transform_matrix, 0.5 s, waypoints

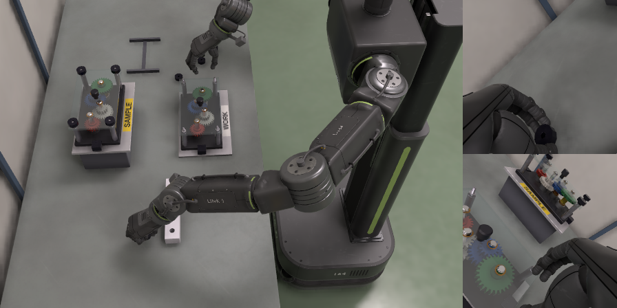R 474 -93 130, 0 1 -100, 98 21 0, 37, tips 13 14 105, 20 64 106, 6 64 106, -9 34 54, -18 33 47. L 633 384 32, 0 0 -100, -100 -8 0, 19, tips 13 -23 104, 20 -54 106, 5 -55 105, -8 -34 53, -17 -33 48. Base. Camera 457 1000 1173, -3 -60 -80, -100 5 0
right matrix: -0.212 0.977 0.001 0.474 0.977 0.212 0.005 -0.093 0.005 0.002 -1.000 0.130; gripper: 0.037; thumb: 0.013 0.014 0.105; index: 0.020 0.064 0.106; middle: 0.006 0.064 0.106; ring: -0.009 0.034 0.054; little: -0.018 0.033 0.047
left matrix: 0.082 -0.997 -0.005 0.633 -0.997 -0.082 0.000 0.384 0.000 0.005 -1.000 0.032; gripper: 0.019; thumb: 0.013 -0.023 0.104; index: 0.020 -0.054 0.106; middle: 0.005 -0.055 0.105; ring: -0.008 -0.034 0.053; little: -0.017 -0.033 0.048
base: 0.000 0.000 0.000

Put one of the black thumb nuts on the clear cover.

right matrix: -0.225 0.974 -0.012 0.454 0.974 0.225 0.001 -0.224 0.004 -0.012 -1.000 0.101; thumb: 0.012 0.014 0.105; middle: 0.006 0.064 0.105; ring: -0.009 0.034 0.055; little: -0.018 0.033 0.048
left matrix: 0.095 -0.995 -0.005 0.593 -0.995 -0.095 -0.002 0.269 0.001 0.005 -1.000 0.081; gripper: 0.005; thumb: 0.014 -0.034 0.101; index: 0.019 -0.047 0.103; middle: 0.005 -0.048 0.102; ring: -0.008 -0.034 0.050; little: -0.017 -0.033 0.044
